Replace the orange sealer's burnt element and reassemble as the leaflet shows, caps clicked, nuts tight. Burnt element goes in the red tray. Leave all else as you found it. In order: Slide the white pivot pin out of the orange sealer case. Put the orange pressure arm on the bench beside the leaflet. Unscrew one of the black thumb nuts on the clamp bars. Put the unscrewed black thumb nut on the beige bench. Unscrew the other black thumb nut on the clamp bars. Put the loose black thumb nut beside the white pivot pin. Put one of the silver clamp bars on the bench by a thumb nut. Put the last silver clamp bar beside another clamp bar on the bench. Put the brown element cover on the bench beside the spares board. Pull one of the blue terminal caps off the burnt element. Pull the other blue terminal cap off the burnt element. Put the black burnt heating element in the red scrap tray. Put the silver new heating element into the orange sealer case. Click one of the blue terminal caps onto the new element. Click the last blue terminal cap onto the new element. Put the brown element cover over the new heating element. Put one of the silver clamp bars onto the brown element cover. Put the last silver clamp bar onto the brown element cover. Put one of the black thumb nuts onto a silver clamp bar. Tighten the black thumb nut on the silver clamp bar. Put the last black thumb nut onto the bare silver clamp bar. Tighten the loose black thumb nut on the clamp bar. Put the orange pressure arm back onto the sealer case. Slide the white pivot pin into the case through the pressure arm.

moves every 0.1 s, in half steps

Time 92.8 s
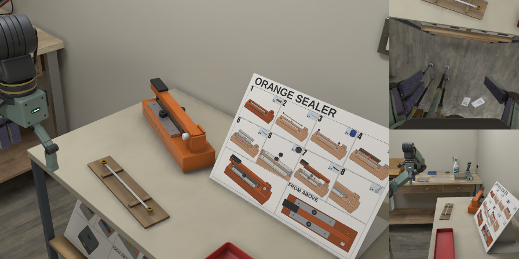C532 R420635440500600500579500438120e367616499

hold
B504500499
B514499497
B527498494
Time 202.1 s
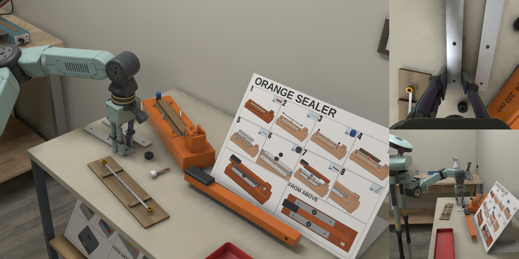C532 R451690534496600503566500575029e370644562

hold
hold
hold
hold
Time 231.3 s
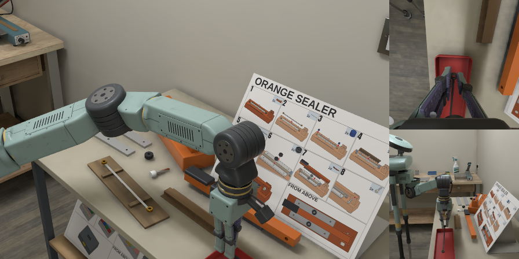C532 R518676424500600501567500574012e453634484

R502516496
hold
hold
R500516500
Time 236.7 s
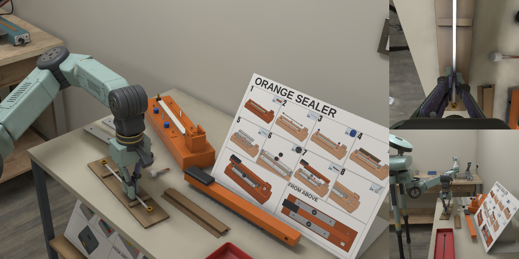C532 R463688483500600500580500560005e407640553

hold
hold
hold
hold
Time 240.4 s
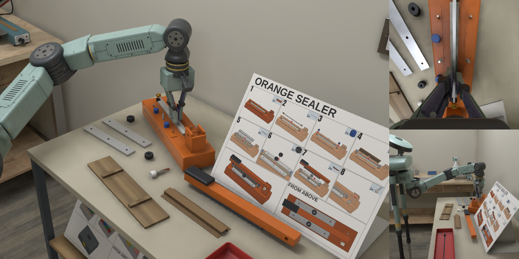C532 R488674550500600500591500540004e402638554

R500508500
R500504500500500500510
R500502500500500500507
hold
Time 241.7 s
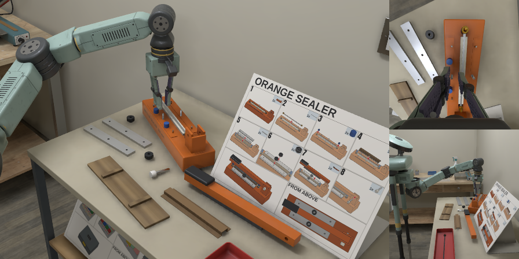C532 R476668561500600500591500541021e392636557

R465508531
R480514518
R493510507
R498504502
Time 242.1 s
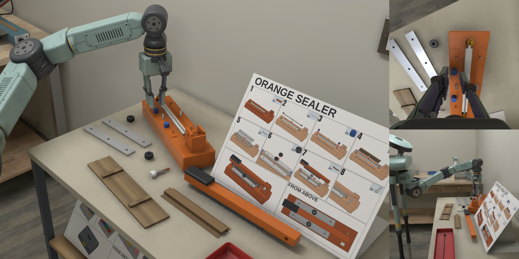C532 R472670565500600500591500540024e387638559

hold
hold
R500514500
R502528500
R502530500
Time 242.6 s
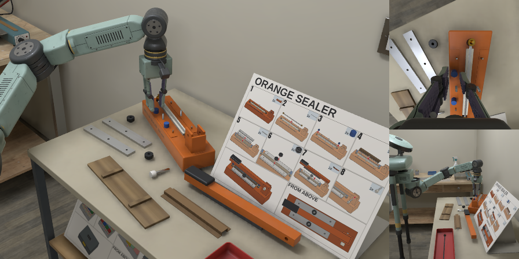C532 R472673565500600500591500541024e387639559

R500522500
R500512500
R500506500
hold
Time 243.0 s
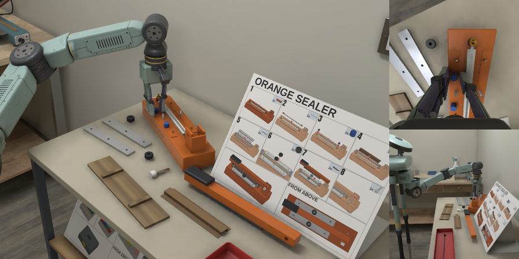C532 R473676565500600500591500541024e386641560

R500500500502500500484
hold
hold
hold
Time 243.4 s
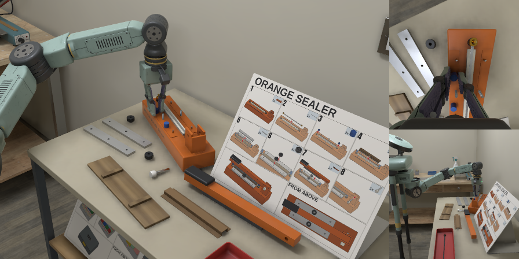C532 R472676565500600501591500541015e386641560

hold
hold
hold
hold
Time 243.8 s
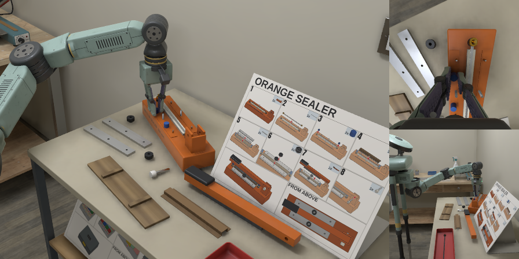C532 R472676565500600501591500541014e386640560

hold
hold
R501484506
R502468516
R502464544
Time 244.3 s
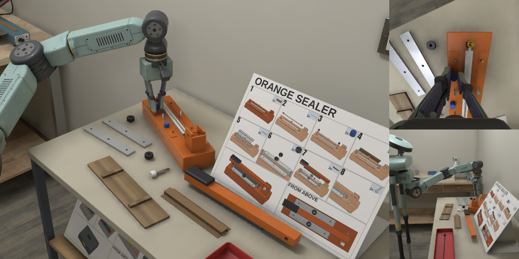C532 R473673566500600500591500541014e387639559

R503472570
R501480574
R502488564
R502500546
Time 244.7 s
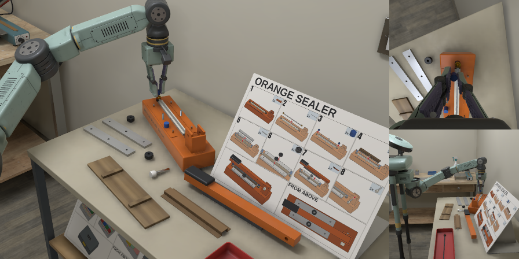C532 R473668581500600500591500541014e391637557

R502508526
R499508512
hold
hold
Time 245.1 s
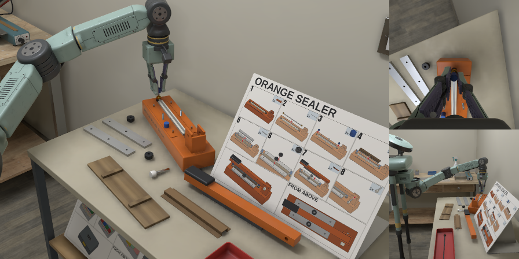C532 R473669585500600501591500541014e392638557

hold
R500504502
R500508502498500500500
R502512500
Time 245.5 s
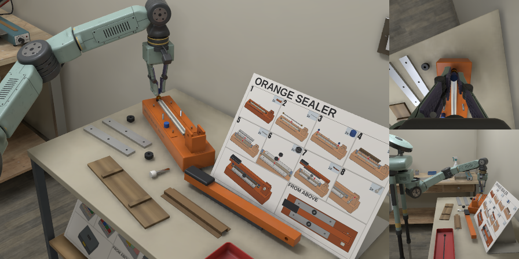C532 R473670585500600500591500541014e392638558

R502514500
R500514500
R498514500
R500514500
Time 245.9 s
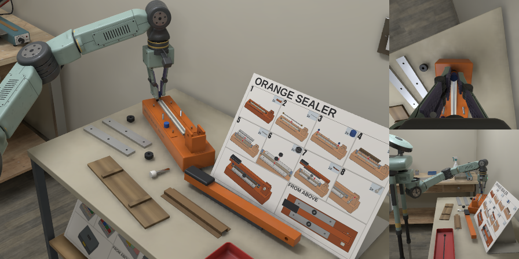C532 R473673585500600500591500541014e391640558

R500516500
R500518500
hold
R500508500
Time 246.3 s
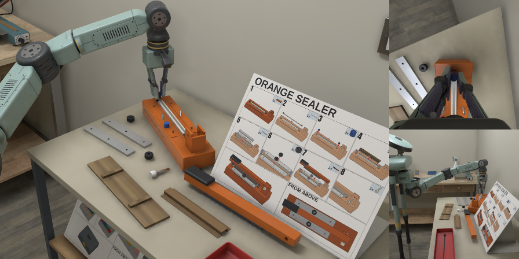C532 R473673585501600500591499541014e391640558

R500502500
R500498500
R500496500
R500494500
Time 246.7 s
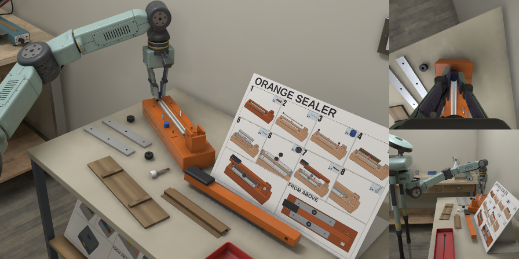C532 R473673585500600500591500541014e391640558

hold
hold
R500500500
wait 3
R500500500500500500510
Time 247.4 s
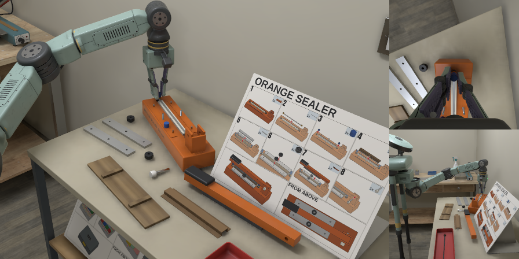C532 R473673585500600500591500541014e391640558

hold
hold
hold
hold
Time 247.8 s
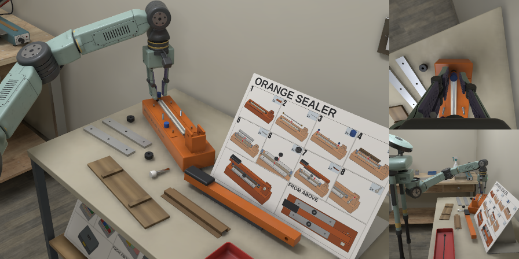C532 R473673585500600500591500541024e391640558

hold
R500476498
R499456490
R505456465
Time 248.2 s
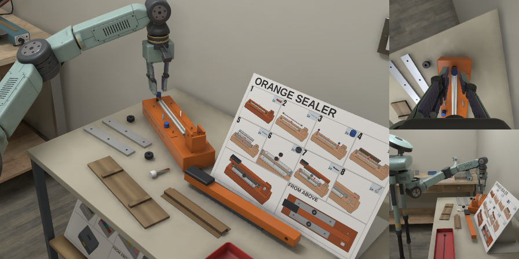C532 R473667583500600500591500541024e392637557

R512470441
R516492418
R517508404
R517516406
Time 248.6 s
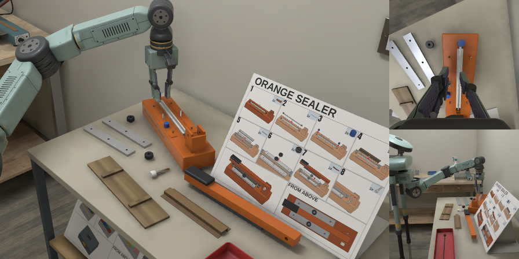C532 R477666564500600501591499541024e392635556

R519518408
R516518418
R513514430
R511510451
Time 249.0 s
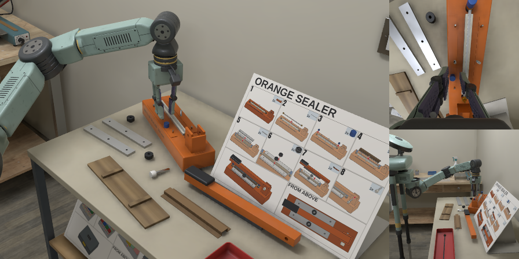C532 R481669548500600501591499541024e394635556

R507508467
R502504484
hold
hold
hold
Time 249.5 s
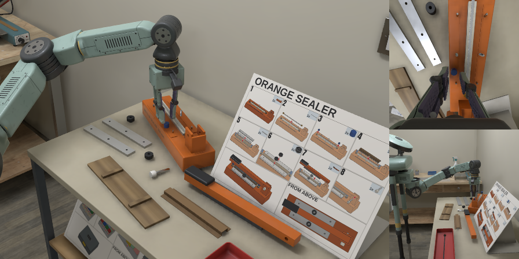C532 R481670545500600500591500541024e395636556

R500516500
R500530500
R500530500
R500520500
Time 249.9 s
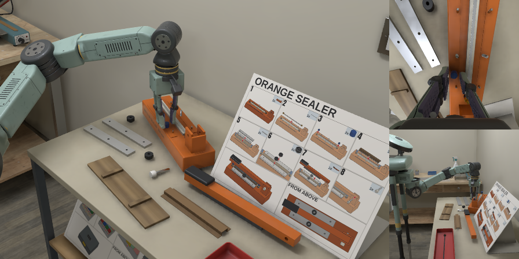C532 R481674545500600500591500540024e395638557

R500512500
R500508500
hold
hold
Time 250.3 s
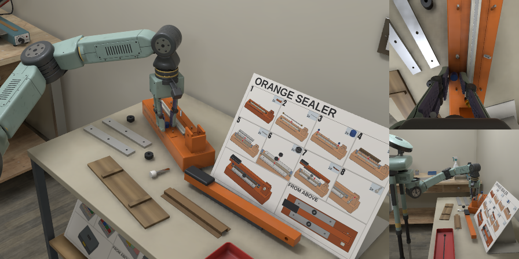C532 R481676544500600500591500541024e395639557

R500500500500500500485
hold
hold
hold
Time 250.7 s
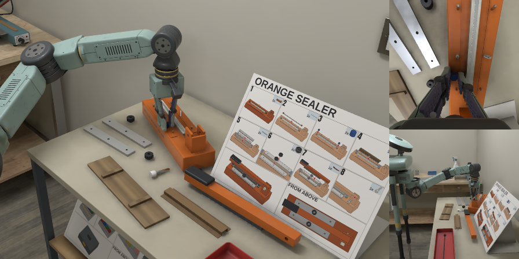C532 R481676544500600500591500541015e395639557

hold
hold
hold
R500500500500500500492
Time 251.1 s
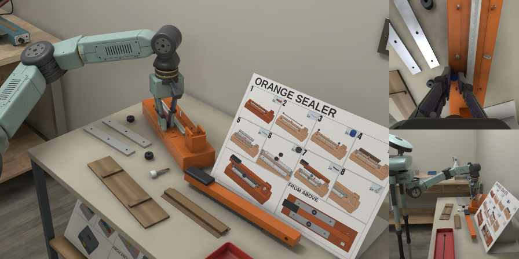C532 R481676544500600500591500541014e395639557

hold
hold
hold
hold
